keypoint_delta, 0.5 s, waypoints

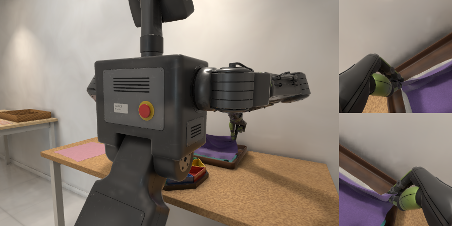R 347 283 1056, 1 99 15, 51 -13 85, 0, tips 14 38 125, 24 48 125, 6 46 125, -10 43 56, -22 42 51. L 174 285 1162, 15 98 9, -53 16 -84, 0, tips 15 -41 125, 25 -49 125, 6 -48 126, -11 -43 56, -22 -42 51. Base. Camera 386, 0 14 99, 100 -1 0

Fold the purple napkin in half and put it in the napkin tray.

R519516529496501498496501498t506539480i493482491m498483489r500500500l500500500 L518516530495501492500501500t505463480i492518491m498518488r500500500l500500500 B500500500
